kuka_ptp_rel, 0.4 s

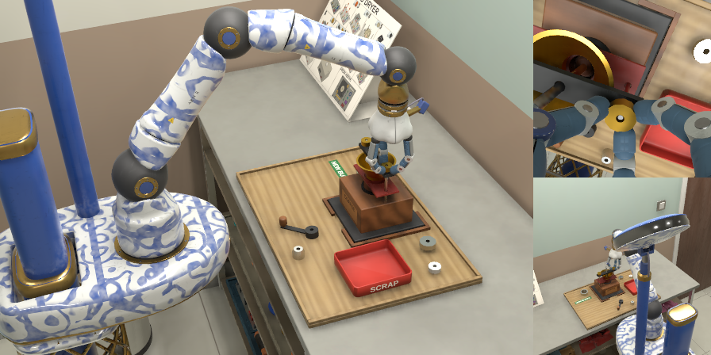R joints -5 32 -22 81 19 71 80, 569 -58 186, 0 12 -99, -18 -98 -12, 18, tips 0 -19 147, 14 10 146, -11 9 145. Torso joints 575. Base. Camera -10 -1308 1115, 20 80 -57, 96 -28 -6

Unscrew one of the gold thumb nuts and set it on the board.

PTP_REL {A1 6.26, A2 -1.24, A3 9.56, A4 0.43, A5 -5.43, A6 -1.39, A7 -43.44}
GRIP(3.1)
SET_index({index_x -0.2, index_y -1.0, index_z 0.2})
SET_middle({middle_x -1.4, middle_y -0.1, middle_z 0.7})
